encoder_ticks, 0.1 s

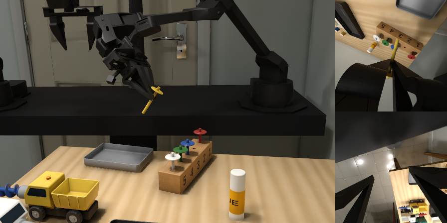R joints 64 11 76 1 93 66, 239 -96 253, -2 0 -100, 4 100 0, 66. L joints 58 45 51 -43 103 131, 434 123 166, 41 60 -69, -91 33 -26, 5. Camera 1174 210 349, -96 -7 -29, -6 100 -2
2775,2174,2916,2061,3107,2802,66,2711,2555,2623,1557,3223,3543,5

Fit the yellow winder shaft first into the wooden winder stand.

2775,2174,2916,2061,3107,2802,66,2729,2520,2746,1437,3194,3494,0
